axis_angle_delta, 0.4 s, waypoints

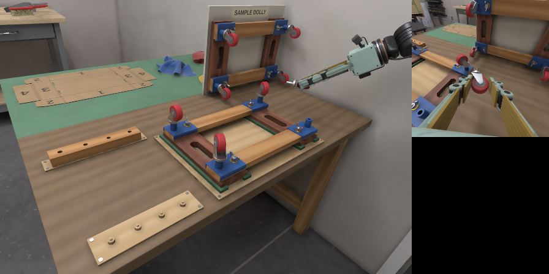R 859 -520 961, 72 35 -60, 37 -92 -9, 48. Base. Camera 358 417 1297, 64 -55 -54, -62 -78 7

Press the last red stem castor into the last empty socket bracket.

position: -2.4 3.0 2.3; rotation: -0.35 0.94 0.03 21.6; gripper: 3.8
base: 0.0 0.0 0.0
